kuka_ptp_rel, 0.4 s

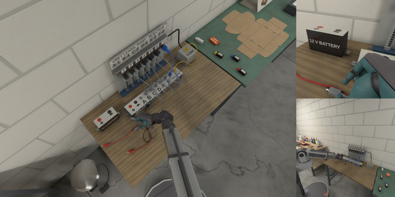R joints 20 69 134 53 -61 -45, 672 -56 822, -11 54 -84, 98 21 1, 8, tips 15 29 121, 15 67 123, 6 36 87, -9 32 78, -18 32 70. Torso joints 696. Base. Camera 339 40 1949, 38 -20 -90, -50 -87 -2

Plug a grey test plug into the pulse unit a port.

PTP_REL {A1 -0.66, A2 -2.09, A3 7.8, A4 1.76, A5 0.23, A6 -1.65}
GRIP(0.0)
SET_thumb({thumb_x -0.5, thumb_y 0.0, thumb_z 0.0})
SET_index({index_x 0.0, index_y -2.2, index_z -0.5})
SET_middle({middle_x -0.1, middle_y -0.4, middle_z -1.6})
SET_ring({ring_x 0.0, ring_y -0.8, ring_z -1.4})
SET_little({little_x 0.5, little_y -0.1, little_z -0.9})
